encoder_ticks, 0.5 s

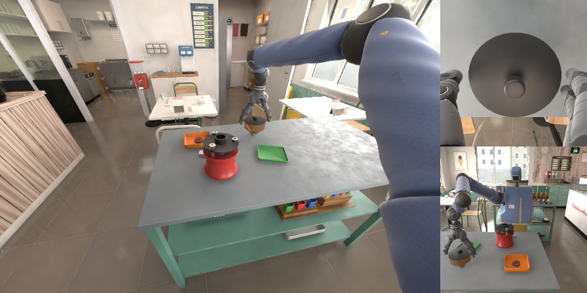R joints 121 24 -135 64 -75 38 35, 966 -339 946, 0 -1 -100, 0 100 -1, 152, tips 0 -92 177, 15 91 178, -15 90 178. Torso joints 501. Camera 146 -16 1335, 82 -10 -57, -12 -99 0
3425,2316,514,2778,1193,2481,2441,152,0,-92,177,15,91,178,-15,90,178,501

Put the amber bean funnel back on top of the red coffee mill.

3418,2325,522,2791,1204,2466,2454,152,0,-90,177,15,89,178,-15,88,178,501
